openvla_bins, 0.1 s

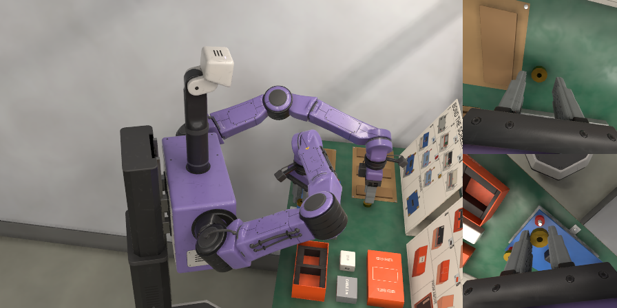R 212 142 1831, 0 81 59, -66 -45 60, 27. L 451 132 1979, 0 81 59, -16 58 -80, 42. Base. Camera 1325, 0 -81 -59

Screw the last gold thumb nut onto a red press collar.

128 128 128 128 128 128 0 128 131 131 128 128 128 114 128 128 128
